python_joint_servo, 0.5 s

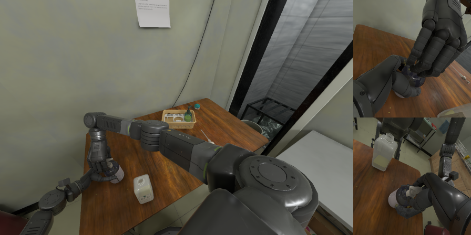R joints 74 -1 -67 31 94 -104 -116, 505 -21 134, -1 0 -100, -85 52 1, 19, tips 16 34 123, 16 69 125, 3 66 124, -13 64 122, -28 66 110. L joints 36 20 -47 67 107 -42 -5, 500 -25 75, -33 -84 -42, -93 37 0, 62, tips 15 -8 124, 21 -84 125, 4 -86 125, -13 -87 122, -28 -82 110. Torso joints 320. Base. Head -42 38. Camera 68 -57 673, 57 -53 -63, -67 -74 2
right.servo_j([1.283, -0.025, -1.162, 0.537, 1.639, -1.816, -2.026])
right.gripper.move(0.019)
right.move_thumb(0.016, 0.034, 0.123)
right.move_index(0.016, 0.069, 0.125)
right.move_middle(0.003, 0.066, 0.124)
right.move_ring(-0.013, 0.064, 0.122)
right.move_little(-0.028, 0.066, 0.110)
left.servo_j([0.626, 0.349, -0.815, 1.172, 1.861, -0.737, -0.093])
left.gripper.move(0.062)
left.move_thumb(0.015, -0.008, 0.124)
left.move_index(0.021, -0.084, 0.125)
left.move_middle(0.004, -0.086, 0.125)
left.move_ring(-0.013, -0.087, 0.122)
left.move_little(-0.028, -0.082, 0.110)
torso.move(0.320)
base.move(0.000, 0.000, 0.000)
head.move(-0.732, 0.664)

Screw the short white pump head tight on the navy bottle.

right.servo_j([1.111, 0.328, -1.099, 1.195, 1.599, -1.331, -1.082])
right.gripper.move(0.004)
right.move_thumb(0.019, 0.068, 0.106)
right.move_index(0.020, 0.045, 0.117)
right.move_middle(0.004, 0.056, 0.121)
right.move_ring(-0.013, 0.063, 0.122)
right.move_little(-0.028, 0.065, 0.110)
left.servo_j([0.628, 0.348, -0.816, 1.169, 1.860, -0.738, -0.088])
left.gripper.move(0.047)
left.move_thumb(0.017, -0.037, 0.120)
left.move_index(0.021, -0.069, 0.124)
left.move_middle(0.004, -0.076, 0.124)
left.move_ring(-0.012, -0.085, 0.122)
left.move_little(-0.027, -0.081, 0.110)
